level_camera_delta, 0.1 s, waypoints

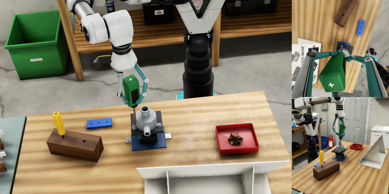R -137 956 1013, -1 100 -3, 29 3 96, 39, tips 0 -17 197, -1 24 192, -35 -11 196. Camera 1198, -6 68 73, 100 8 0

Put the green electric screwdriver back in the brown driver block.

R497501501496500496485t499513497i486460487m566516478
